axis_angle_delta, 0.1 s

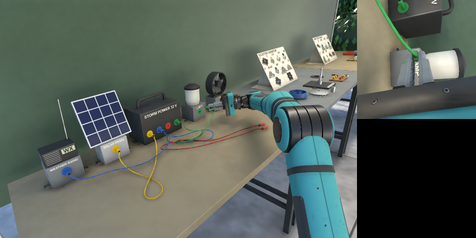R 673 -763 97, 91 38 -13, 11 7 99, 9. Camera 216 217 500, 52 -76 -39, -84 -53 -9

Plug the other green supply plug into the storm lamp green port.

position: 0.9 -1.4 -3.6; rotation: 0.92 0.20 -0.32 5.8; gripper: 0.4
